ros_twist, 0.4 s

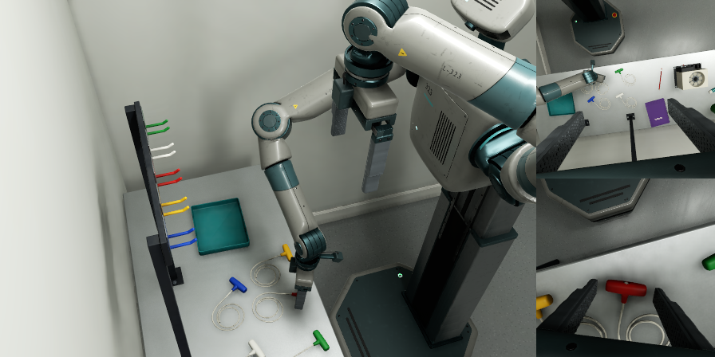R 461 34 32, 6 -3 -100, 40 91 0, 86. L 467 238 818, 0 0 -100, 0 100 0, 128. Camera 775 804 1453, -18 -65 -74, -96 28 -1

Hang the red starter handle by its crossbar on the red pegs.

right_twist: {linear: {x: 0.001, y: 0.000, z: -0.017}, angular: {x: 0.00, y: 0.00, z: 0.00}}
right_gripper: {position: 0.086}
left_twist: {linear: {x: 0.000, y: 0.000, z: 0.000}, angular: {x: 0.00, y: 0.00, z: 0.00}}
left_gripper: {position: 0.128}
